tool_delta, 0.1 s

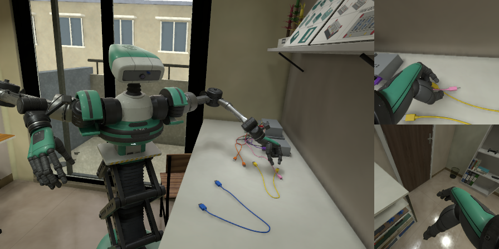R -329 353 649, 46 88 11, 20 1 -98, 96, tips 15 -12 123, 21 106 124, 4 106 125, -13 107 122, -28 104 102. L 459 506 1113, 17 89 -43, -93 0 -37, 13, tips 15 -27 125, 16 -67 126, 6 -44 74, -10 -40 66, -21 -39 59. Base. Camera 568, 2 29 96, 100 -5 0

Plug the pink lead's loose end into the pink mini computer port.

R500500500 L517500510495505509499t500499500i500500500m500500500r500500500l500500500 B500500500
